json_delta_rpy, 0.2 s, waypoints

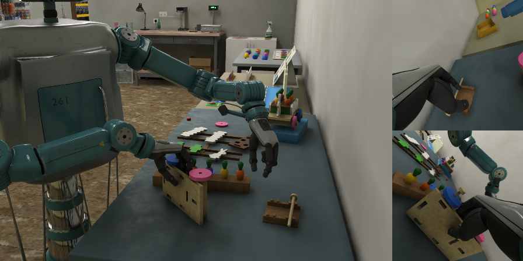R 424 119 947, 23 27 -93, 16 94 31, 19, tips 15 29 125, 24 63 125, 7 63 125. L 583 267 969, 0 -14 -99, -95 30 -5, 18, tips 16 -22 124, 16 -69 125, 6 -43 74. Base. Camera 1097 -558 1403, -64 70 -32, 74 67 0

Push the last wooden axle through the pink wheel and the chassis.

{"right": {"position": {"x": 0.7, "y": -0.6, "z": -0.1}, "rotation": {"roll": -0.1, "pitch": 0.0, "yaw": 0.0}, "grip": 0.19, "thumb": {"thumb_x": 0.2, "thumb_y": 0.7, "thumb_z": -0.9}, "index": {"index_x": 0.0, "index_y": -0.4, "index_z": 0.1}}, "left": {"position": {"x": 52.4, "y": 77.8, "z": -48.3}, "rotation": {"roll": -3.0, "pitch": 3.3, "yaw": 36.4}, "grip": 0.18, "thumb": {"thumb_x": 0.0, "thumb_y": -1.8, "thumb_z": -0.1}, "index": {"index_x": -0.4, "index_y": -0.5, "index_z": -0.1}, "middle": {"middle_x": 0.3, "middle_y": -0.2, "middle_z": -0.3}}, "base": {"forward": 0.0, "left": -0.4, "turn_left": -0.1}}
